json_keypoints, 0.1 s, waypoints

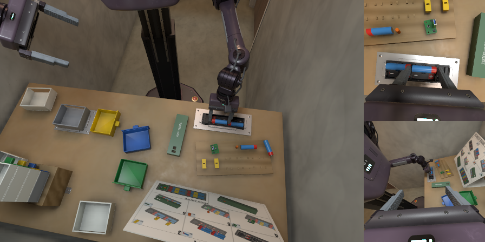R 299 -173 449, 1 81 -59, 97 -14 -19, 110. L 359 254 39, 31 -7 -95, -20 -98 1, 70. Base. Camera 692 113 806, -40 -3 -92, 4 100 -5
{"right": {"points": [298.5, -270.5, 519.2, 236.0, -164.1, 461.0, 362.4, -182.6, 436.6]}, "left": {"points": [321.8, 263.0, 152.5, 350.4, 210.2, 39.3, 368.5, 298.4, 38.5]}, "base": [0.0, 0.0, 0.000]}

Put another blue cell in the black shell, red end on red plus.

{"right": {"points": [298.2, -269.9, 519.4, 235.8, -163.5, 461.1, 362.1, -182.1, 436.9]}, "left": {"points": [319.8, 262.9, 162.1, 348.4, 210.0, 48.9, 366.6, 298.2, 48.2]}, "base": [0.2, -0.7, 0.000]}
